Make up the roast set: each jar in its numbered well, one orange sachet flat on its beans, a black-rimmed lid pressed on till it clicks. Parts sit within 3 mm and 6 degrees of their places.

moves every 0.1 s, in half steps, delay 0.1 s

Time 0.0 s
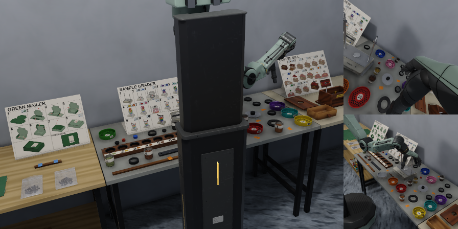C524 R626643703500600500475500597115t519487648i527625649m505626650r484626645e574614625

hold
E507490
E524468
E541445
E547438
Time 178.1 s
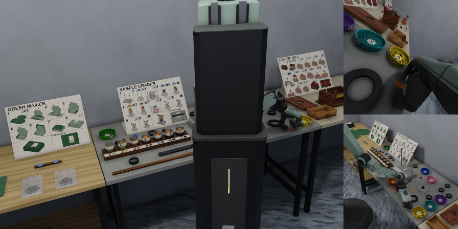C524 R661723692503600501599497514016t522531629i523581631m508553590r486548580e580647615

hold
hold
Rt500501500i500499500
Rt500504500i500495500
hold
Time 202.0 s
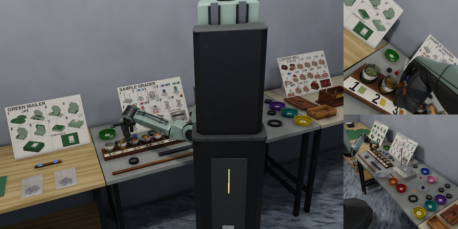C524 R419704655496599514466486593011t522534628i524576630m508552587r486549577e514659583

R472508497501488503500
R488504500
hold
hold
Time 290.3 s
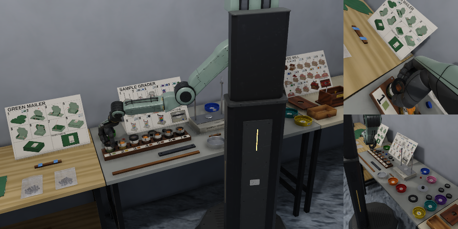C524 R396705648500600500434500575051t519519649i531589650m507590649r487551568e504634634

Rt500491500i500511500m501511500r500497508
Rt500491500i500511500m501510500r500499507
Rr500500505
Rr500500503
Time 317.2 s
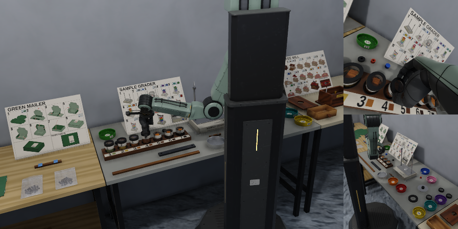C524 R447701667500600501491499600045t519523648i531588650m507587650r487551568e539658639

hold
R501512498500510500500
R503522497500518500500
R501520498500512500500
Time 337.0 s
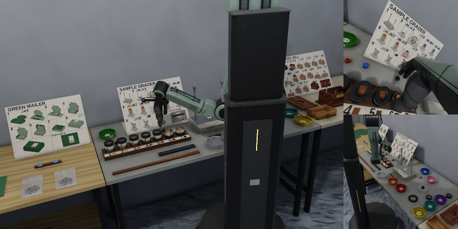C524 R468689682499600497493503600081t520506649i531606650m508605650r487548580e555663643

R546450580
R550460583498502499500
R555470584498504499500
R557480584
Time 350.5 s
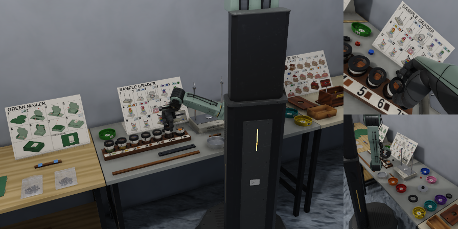C524 R480701679499600501464499593044t518522648i532587650m508584649r486551568e577665640

R500510503500474500500
R500508500500474500500
R500508500500472500500
R500508500500474500500
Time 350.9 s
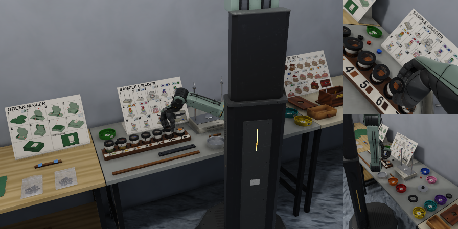C524 R480703680500600501446500584044t518522648i532587650m508584649r486551568e581665639

R500510500499484502500
R500510500
hold
R501506498
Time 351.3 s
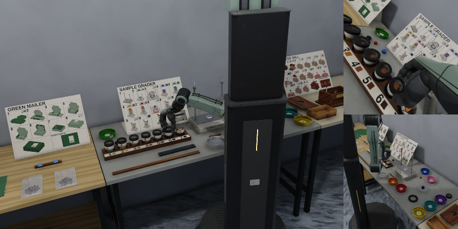C524 R479705680499600500437499578044t518522648i532587650m508584649r486551568e584665638

hold
hold
Rt503528494i498486497m500488496
Rt501510499i499495499m500496499
Rt500499500i500501500m500501500
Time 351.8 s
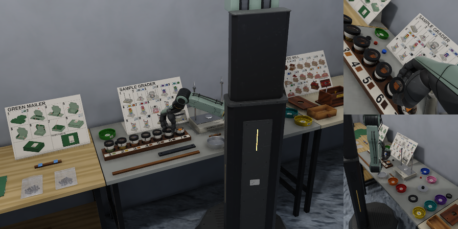C524 R480705680499600500437499578045t518522648i532587650m508584649r486551568e584665638

hold
Ri500501500m500501500
Rt500500499i500501500m500501500
Rt500498500i500503500m500503500
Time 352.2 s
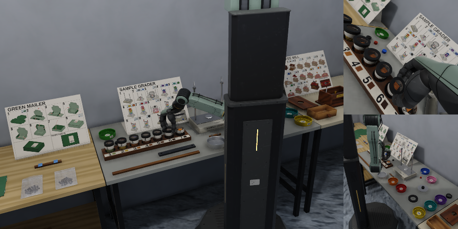C524 R480705679499600500437499578049t518519648i532589650m508586649r486551568e584665638

Rt501495500i500507500m500508500r500499503
Rt501493500i499508499m500512500r500498507
Rt501492500i499509499m500512500r500497508
Rt501492500i499509500m500511500r500499506
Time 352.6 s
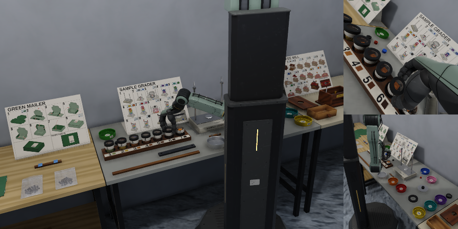C524 R480705679500600500437500578064t519514648i531597650m508596649r487550573e584665638

Rt501493500i500508500m500508500r500499505
Rr500500503
Rt500498500i500502500r500500502
hold
hold
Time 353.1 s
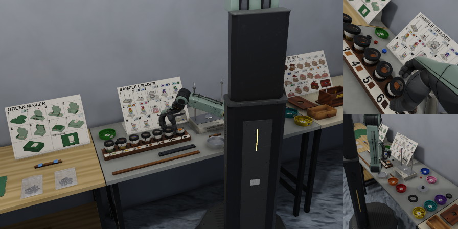C524 R480705679499600500438500578081t519505648i531606650m508606649r487548579e584665638

R502496501
R500480503500502500500
R501462508500506500500
R507452529501514498500
R513448553500520497500
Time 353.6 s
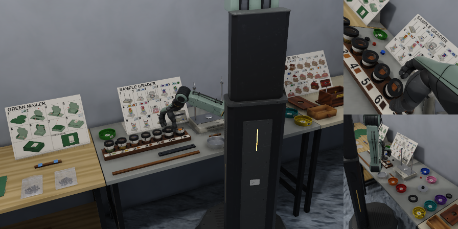C524 R480701680499600500439499579081t519505648i531606650m508606649r487548579e583665639

R518446572498522499500
R525446583498522499500
R531446588498520499500
R534448588500520497500
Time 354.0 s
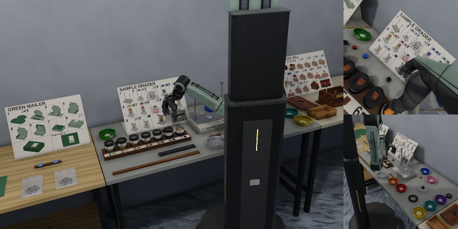C524 R484689695500600499452501588081t519505648i531606650m508606649r487548579e576665641

R539452587501520498500
R544456588501518498500
R548460587500518497500
R552464585501518498500
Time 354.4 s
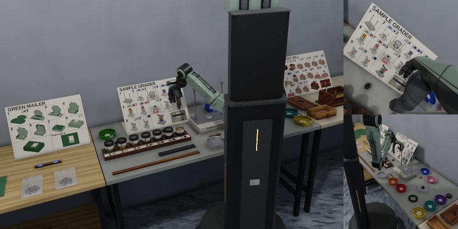C524 R494677717500600498467502594081t519505648i531606650m508606649r487548579e566664649

R557468584501516498500
R564472582501516498500
R571480577501516498500
R578486572501516498500
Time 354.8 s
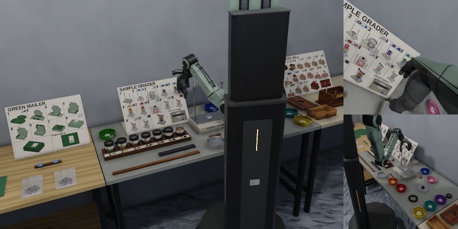C524 R505671733500600498478502597081t519505648i531606650m508606649r487548579e564663655

R581492565501516498500
R585500560501514498500
R589504559501514498500
R593508554501512498500
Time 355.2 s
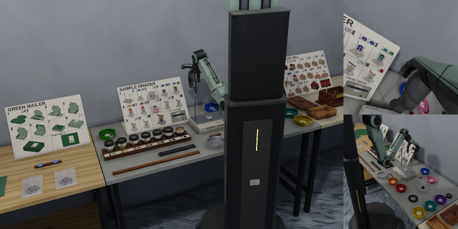C524 R523669748500600497489503599081t519505648i531606650m508606649r487548579e566663660

R594512547501512498500
R595516542501512498500
R596520541501510498500
R596522538503510500500
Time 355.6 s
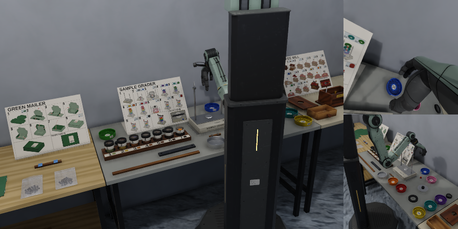C524 R547673760500600497499503600081t519505648i531606650m508606649r487548579e572663663

R597522537503510500500
R597524534501510498500
R598524532503510497500
R598526529503508497500
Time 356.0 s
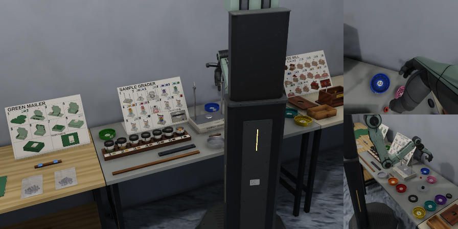C524 R566677767499600497506503600081t519505648i531606650m508606649r487548579e576662664

R596528528501508498500
R599528528503508500500
R599526528503508500500
R598524529503508497500
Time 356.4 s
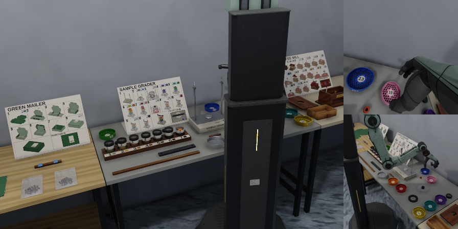C524 R588683774499600498512502599081t519505648i531606650m508606649r487548579e581662667

R598524529503508497500
R598524529503506500500
R598524529503506500500
R598522529503508497500
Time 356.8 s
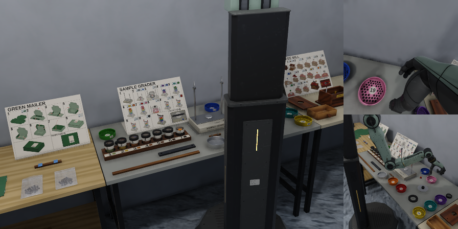C524 R613689781499600500517501598081t519505648i531606650m508606649r487548579e590659674

R597524531503508497500
R597526531501508498500
R597530531501508498500
R594532531503508497500
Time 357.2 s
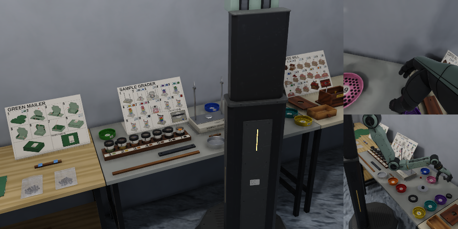C524 R632694787499600500523500597081t519505648i531606650m508606649r487548579e596656680

R585532526501508498500
R573528522501508498500
R551522517501506498500
R532516511501504498500
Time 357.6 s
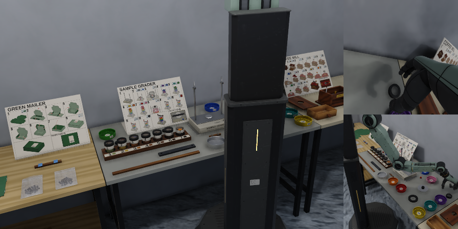C524 R651701793499600500528500596081t519505648i531606650m508606649r487548579e605649688

R515508507
hold
hold
R500500500
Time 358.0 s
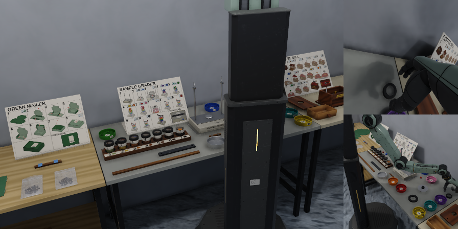C524 R656703794500600500530500595081t519505648i531606650m508606649r487548579e608647690

R500504500t500504500i500497500m500498500
R499522502t500507500i500494500m500495500
R499544504t500507500i500494500
R499554504t500506500i500494500m500495500
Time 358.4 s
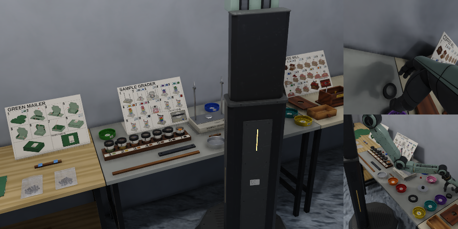C524 R656706794500600500530500595075t520509648i531603650m508604649r487549579e608647690

R499552502t500505500i500494500m500495500
R500540500t500505500i500495500m500495500
R500528500t500504500i500495500m500495500
R500518500t500504500i500495500m500495500
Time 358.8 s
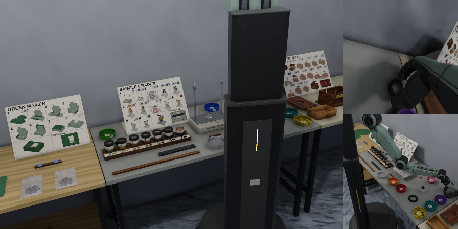C524 R656717795500600500530500595061t520516648i531595650m508597649r487548579e608646691

R500512500t500504500i500495500m500496500
R500506500i500495500m500496500
Rt500504500i500496500m500496500
Rt500499500i500501500m500496500
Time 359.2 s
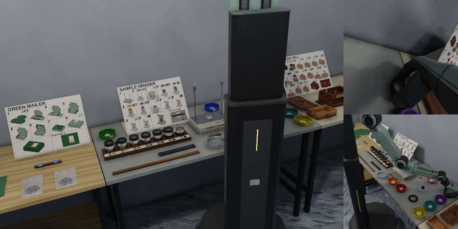C524 R656719795500600500530500595052t520520648i531590650m508592649r487548579e609646692

Ri500501500m500496500
Rm500496500
Rt500504500i500498500m501500500
Rt500510499i499495499m500498499r500500498
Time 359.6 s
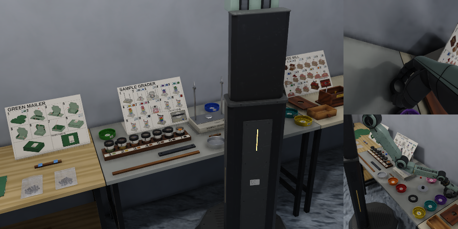C524 R656719795500600501530500595050t520519648i531590650m508588650r487548579e609646692

Rt501516498i499493499m500496498r500500496
Rt501516498i499493499m499494498
Rt501516498i499493499m500493499r500500497
R500498500i499492499r500500497
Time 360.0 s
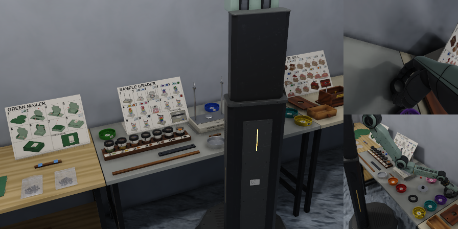C524 R656719795500600500530500595047t520522648i531588650m508588649r487549576e609646692

R496478499r500500497
R487454497m500493498r500501497
R469438490r500501497
R454432483
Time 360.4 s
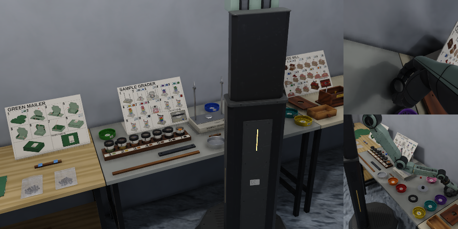C524 R655714795500600501530499595047t520522648i531588650m508588650r487549572e607648690

R440428479r500501497
R431428476
R424430476
R421434473r500501499
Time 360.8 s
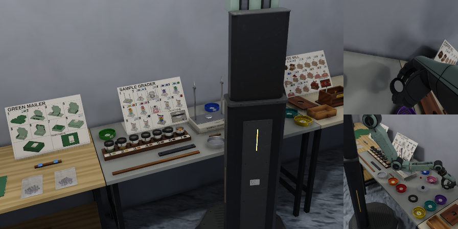C524 R642699790501600501530499595047t520522648i531588650m508587650r487550569e599654683

R415440471
R409446469499498502500
R406454469497496500500
R402464468
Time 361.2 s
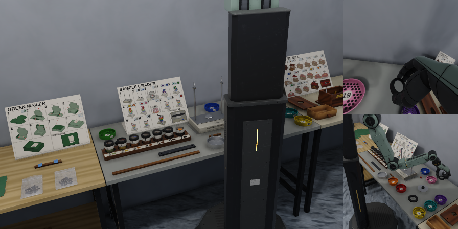C524 R624685783501600502530498595047t520522648i531588650m508587650r486551568e591658676

R400472467497496503500
R400478467
R398482467499498502500
R396484465
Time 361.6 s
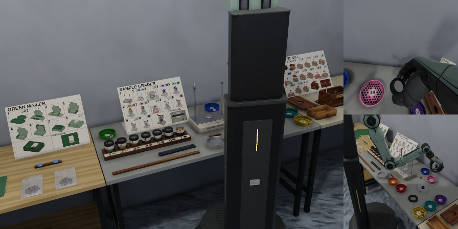C524 R602678776500600501528499596047t520522648i531588650m508587650r486551568e584661670

R396484465
R396486465
R399488465
R399488465
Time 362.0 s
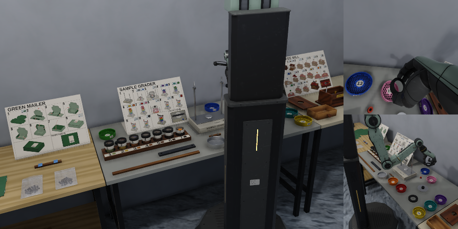C524 R579675768501600501528499596047t520522648i531588650m508587650r486551568e577663664

R396488465496498502500
R397490464496496502500
R397490464
R397490461496494502500
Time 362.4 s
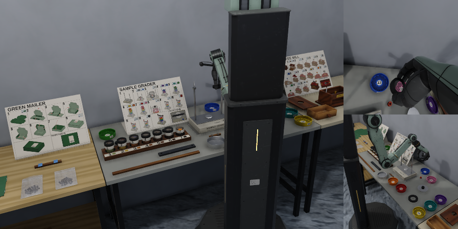C524 R557672760500600500527500596047t520522648i531588650m508587650r486551568e572663661

R398490460496490502500
R400492458496488502500
R402494455496486502500
R403496451495486503500
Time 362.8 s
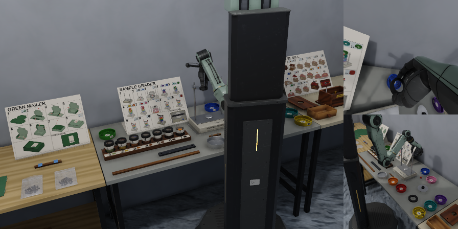C524 R535670751500600498521502598047t520522648i531588650m508587650r486551568e567663660

R408502444495486503500
R412508437496486502500
R420516428497488500500
R429522423499490502500
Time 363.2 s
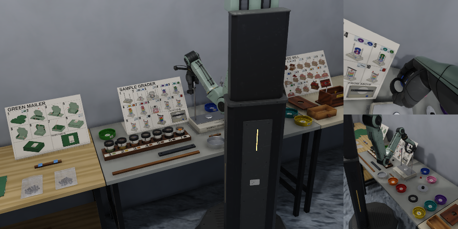C524 R512671736500600496510504599047t520522648i531588650m508587650r486551568e561663656

R440532419502492501500
R451540415504494501500
R466546409
R482550407502498501500
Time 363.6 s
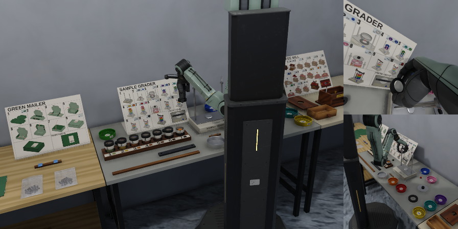C524 R500677720501600498505502600047t520522648i531588650m508587650r486551568e564664649

R489552407502500501500
R490552406502500501500
R490548411
R490542421
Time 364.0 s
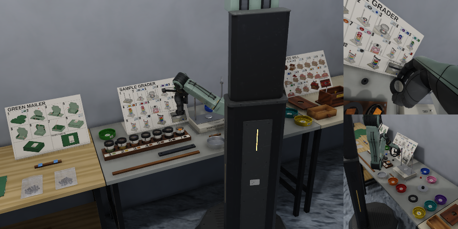C524 R497688699500600501505499600047t520522648i531588650m508587650r486551568e574665641

R492534438
R495524456
R499514476
R499504492
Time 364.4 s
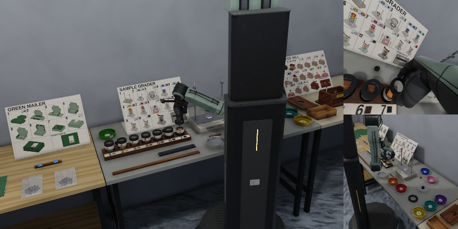C524 R495696685500600501504499600047t520522648i531588650m508587650r486551568e579665640

R498500499500500500500
R499500502500500500500
hold
R502510501
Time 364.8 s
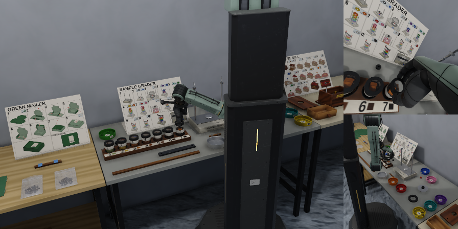C524 R495697684500600501504499600047t520522648i531588650m508587650r486551568e579665640

R500524503
R500528503
R502524501
R500518500
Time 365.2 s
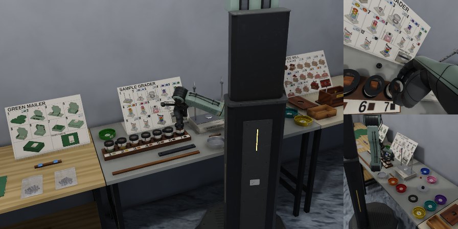C524 R495701685500600501504499600047t520522648i531588650m508587650r486551568e580665639

R500514500
R501512498
R501512498
R500512500
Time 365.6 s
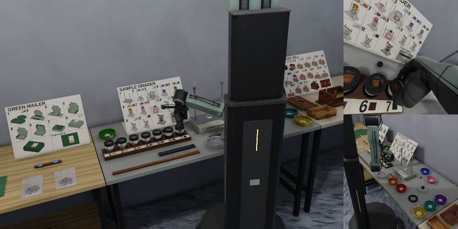C524 R495704685500600501504499600047t520522648i531588650m508587649r486551568e581665639

hold
hold
R501510498t501519497i500491499m499491498
R501514498t502530493i499485497m499486496
R501520498t502535491i499483496m500484495
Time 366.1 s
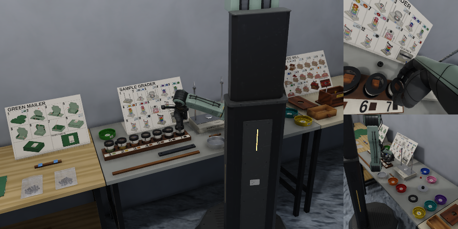C524 R495704685500600501504499600046t519522648i531588650m508587649r486551568e581665639

R501526498t503536490i498482496m500483495
R503526500
Rt504536490
hold
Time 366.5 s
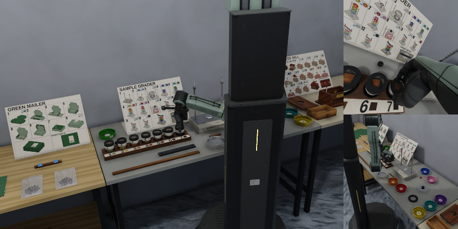C524 R495705685499600501505499600045t519523648i532587649m507586649r486551568e581665639

hold
R501512498
R501500498
R502486501
R500474500
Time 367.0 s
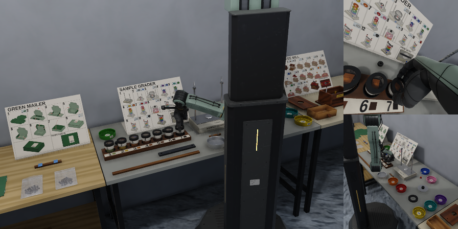C524 R495704685500600501504499600045t519523648i532587650m507587649r486551568e581666639

R500478500
hold
hold
R500500500
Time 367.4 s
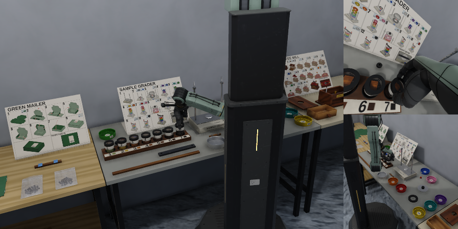C524 R495701685500600501504499600045t519523648i532587650m507587649r486551568e581666639

hold
R500500500500498500500
R498502499500486500500
R497506500500474500500
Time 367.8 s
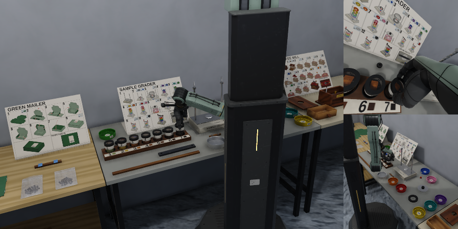C524 R495701685500600501502499600045t519523648i532587650m507587649r486551568e581665639

R499506502500470500500
R500506500500468500500
R501506498500468503500
R500506500500470503500
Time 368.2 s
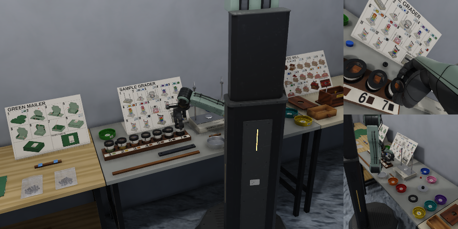C524 R495703685501600501478500598045t519523648i532587650m507587649r486551568e586665638

R502506501500470500500
R500508500500472500500
R500510500502482501500
R500508500
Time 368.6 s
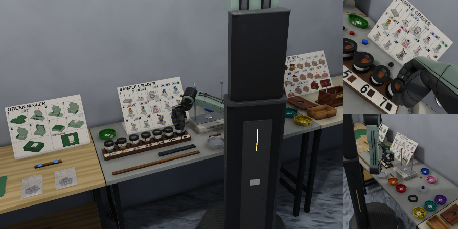C524 R495704685500600501458500591045t519523648i532587650m507587649r486551568e592664636

R502506501499500502500
R500506500
hold
hold
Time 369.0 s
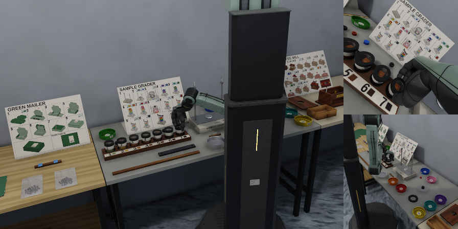C524 R495705685499600501457499590045t519523648i532587650m507587649r486551568e594664635

Rt503527494i498486497m500487496
Rt501509499i499495499m500495499
R500506500t500499500i500501500m500501500
hold
Ri500501500m500501500
